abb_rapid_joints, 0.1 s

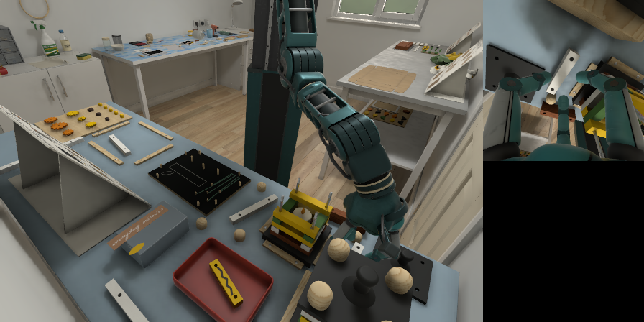R joints -23 30 59 28 -59 132, 539 244 64, 0 0 -100, -46 -89 0, 46, tips 0 -31 152, 27 16 152, -27 16 153. Torso joints 798. Base. Camera 900 75 501, -80 -16 -58, -23 97 3
MoveAbsJ [-23.0,30.3,58.7,28.3,-59.3,132.4], vmax, fine, tool0;
g_MoveTo 45.9;
Set_thumb [0.0,-30.8,152.4];
Set_index [27.2,15.7,152.1];
Set_middle [-27.3,15.8,152.7];
Set_torso [797.7];
Set_base [0.0,0.0,0.0];

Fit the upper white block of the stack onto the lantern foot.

MoveAbsJ [-23.1,31.1,52.6,29.8,-54.7,129.5], vmax, fine, tool0;
Set_thumb [0.0,-31.5,152.7];
Set_index [26.8,16.1,152.1];
Set_middle [-27.2,15.7,152.6];
Set_base [0.2,0.0,0.0];
